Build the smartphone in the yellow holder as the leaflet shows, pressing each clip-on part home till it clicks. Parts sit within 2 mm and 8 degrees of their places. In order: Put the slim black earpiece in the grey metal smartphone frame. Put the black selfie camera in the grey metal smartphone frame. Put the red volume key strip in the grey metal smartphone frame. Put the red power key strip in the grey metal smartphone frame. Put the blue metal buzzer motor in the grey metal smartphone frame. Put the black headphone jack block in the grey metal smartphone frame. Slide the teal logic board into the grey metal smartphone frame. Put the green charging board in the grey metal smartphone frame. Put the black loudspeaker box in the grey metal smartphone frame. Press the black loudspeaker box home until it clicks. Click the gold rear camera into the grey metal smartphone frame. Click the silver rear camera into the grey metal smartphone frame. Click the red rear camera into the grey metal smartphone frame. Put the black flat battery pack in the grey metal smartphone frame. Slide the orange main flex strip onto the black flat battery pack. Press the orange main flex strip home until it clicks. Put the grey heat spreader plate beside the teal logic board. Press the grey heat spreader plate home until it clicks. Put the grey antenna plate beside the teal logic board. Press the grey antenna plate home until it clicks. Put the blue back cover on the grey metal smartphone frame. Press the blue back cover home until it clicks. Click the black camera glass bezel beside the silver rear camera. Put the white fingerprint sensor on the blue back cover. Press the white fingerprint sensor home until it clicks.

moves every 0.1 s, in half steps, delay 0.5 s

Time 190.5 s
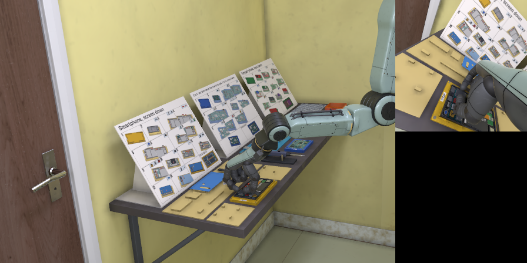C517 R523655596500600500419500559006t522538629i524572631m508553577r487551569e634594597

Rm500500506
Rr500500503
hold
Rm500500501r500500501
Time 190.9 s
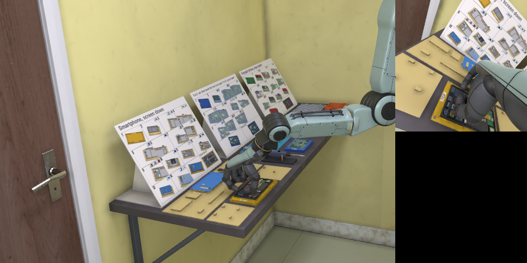C517 R523655596500600500419500559008t522536629i524576631m508552582r487549573e634594597

hold
R500492500
R500480500
R500470500
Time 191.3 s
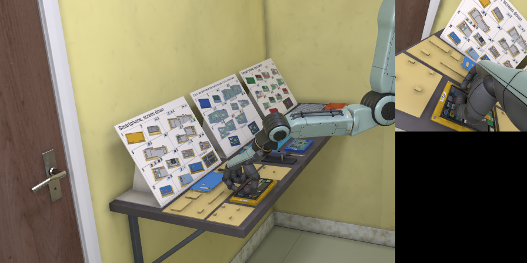C517 R523655596500600500419500559009t522536629i524576631m508552589r487549579e634594597

R500466500
R500470500
R500478500
R500486500
hold
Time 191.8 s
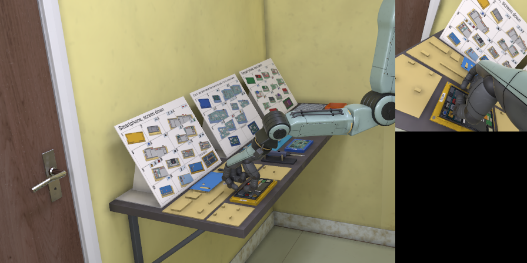C517 R523653596500600500419500559009t522536629i524576631m508552589r487548579e634594597

hold
hold
Rt500500501i499502502
Rt501493509i497511512
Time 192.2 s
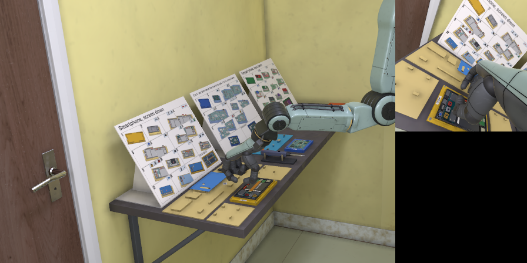C517 R523646596500600500419500559009t522536629i524576631m508552589r487548579e634594597

Rt501478519i496529519
Rt499462518i497540514
Rt498463509i499533504
Rt497476500
Rt498488497i500506498
hold
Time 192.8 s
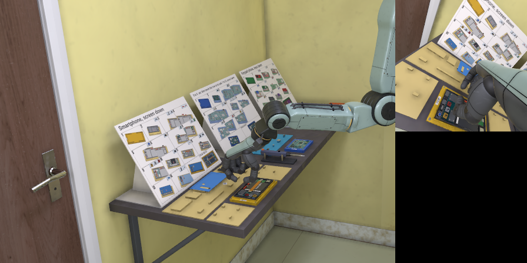C517 R523646596500600500419500559013t522535632i523580636m508552589r487548579e634594597

Ri500502499
Rt500501501i500499501
R501500498t500509502i500496501
R503500497t500513501i500493500
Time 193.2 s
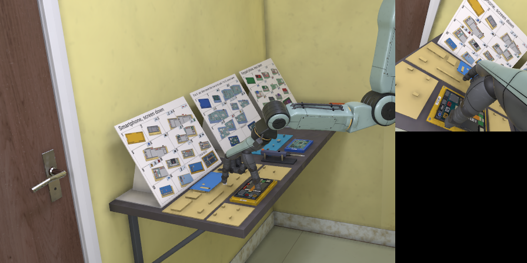C517 R523646596500600500419500559076t521492649i519623649m508552589r487548579e634594597

R507500496t500512501i500491500
R510500493t500507499i500491500
R512502490t500506499i500491500
R516504489t500508499i500490500
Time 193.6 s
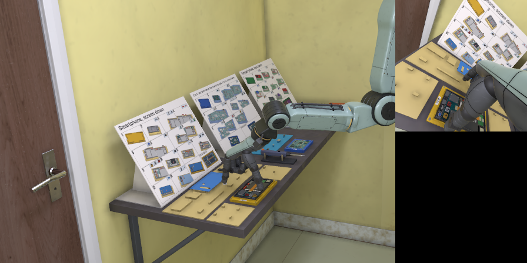C517 R523646596500600500419500559081t519487647i520622650m508552589r487548579e634594597

R517504489t500510500i500489500
R519504486t500510500i500495500
R517504487t500504500i500495500
R515504487t500503500
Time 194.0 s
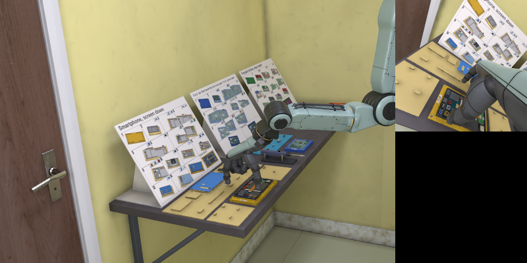C517 R524646594500600500419500559061t519501649i520611650m508552589r487548579e635594597

R512506490500502500500t500501500
R510506493t500506500i500494500m500500498r500500498
R508504493t500502500i500499500m500500501r500500501
R505504496i500501500m500500501r500500501
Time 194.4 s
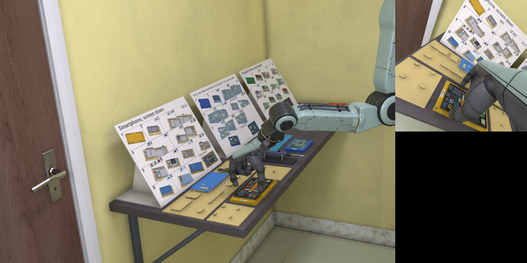C517 R528647592500600500419500559044t519512649i520599650m508552589r487548579e638594597

hold
hold
R500500500
R500502500
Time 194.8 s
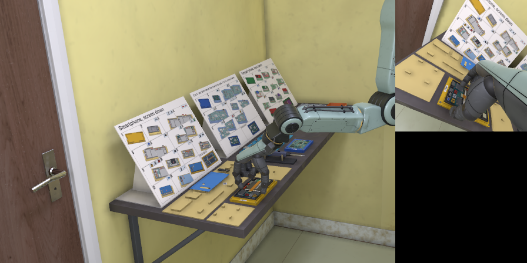C517 R530648589500600501420500560038t520516649i520595650m508552589r487548579e640595597

R500506500
R500506500
R500504500
R502506499
R502508499
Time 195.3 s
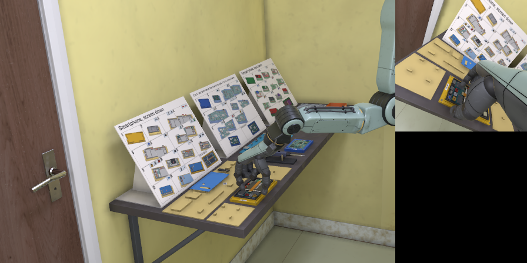C517 R531648589500600500420500560038t519517649i520595650m508552590r487548580e641595598

R502510501
R502514501
R504516501
R504518501
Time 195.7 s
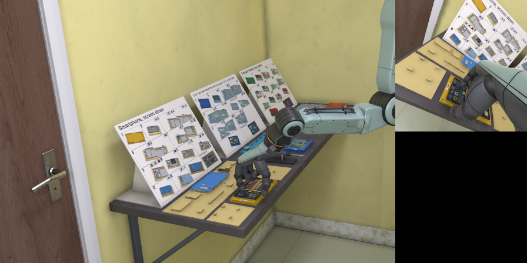C517 R531650589500600500420500560038t519517649i520595650m508552590r487548580e641595598

R504522501
R506524500i500501500
R506524500
Ri500501501
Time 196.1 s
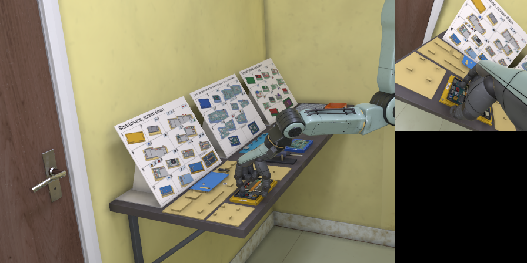C517 R531650589499600501420498560038t519517649i520595650m508552590r487548580e641595598

R504514501i500501501
R502506501
R501500502i500501501
R501494502
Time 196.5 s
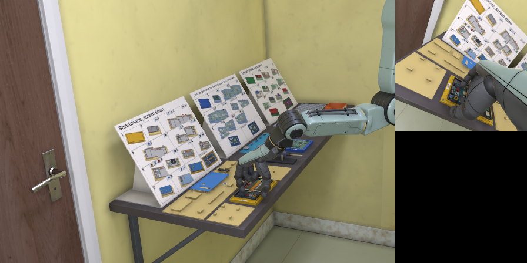C517 R531651589497600501420497560038t519517649i519595649m508552590r487548580e642595598

R501490502
R500488500
Ri500499499
hold
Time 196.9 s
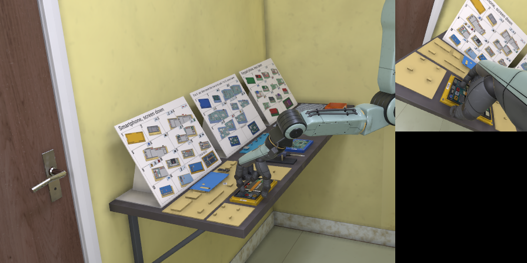C517 R531650589498600501420498559038t520517649i519595650m508552590r487548580e642595598

hold
R494496508500498500500
R484492517500496500500
R472490531500492500500
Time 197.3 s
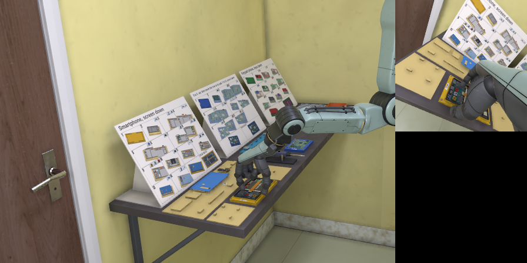C517 R531648589500600501420499560039t520517649i519596651m508552590r487548580e641595598

R459492546500488500500
R447494560501486502500
R440496570501484502500
R435496576501482502500
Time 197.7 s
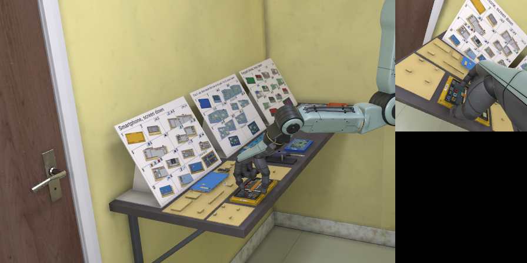C517 R530648590500600501419500559038t520517649i519595650m508552590r487548580e641595598

R431496577501482502500
R434498574503484503500
R441500568503484503500
R452502556501486502500
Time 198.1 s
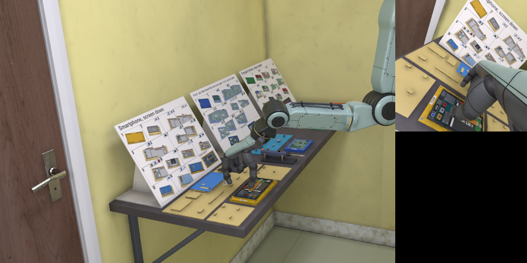C517 R520646601500600500414500551038t520517649i519595650m508552590r487548580e636594598

R461502545501490502500
R474504531501494502500
R482504518501496502500
R494502508
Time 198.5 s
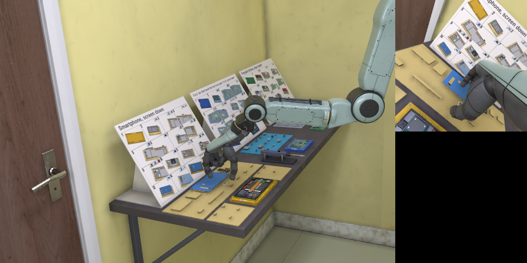C517 R504646619499600501407499537038t520517649i519595650m508552590r487548580e620591603

R499500502
hold
hold
R500510500
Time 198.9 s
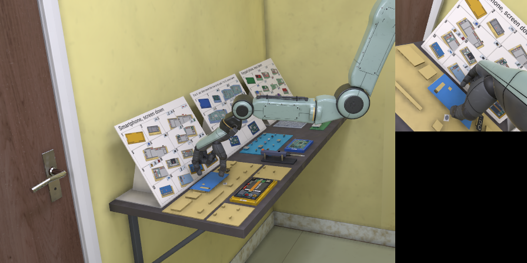C517 R498647626499600501405499532038t520517649i519595650m508552590r487548580e614589606

R500520500501498502500
R500520500
R500514500
R500510500
R500506500
